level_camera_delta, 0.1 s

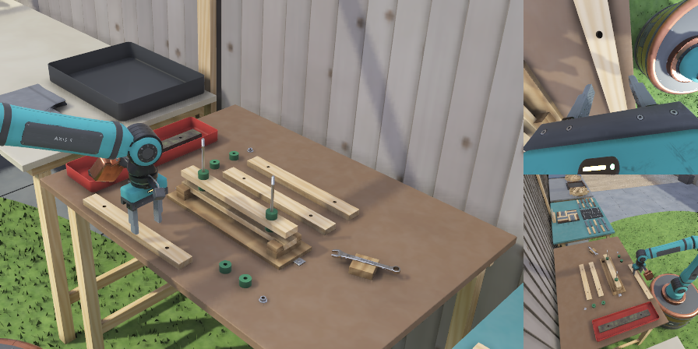R -261 997 1420, 0 100 0, -68 0 -73, 62. Camera 1052, 2 51 86, 100 -3 0

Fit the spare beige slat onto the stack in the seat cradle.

R499515502
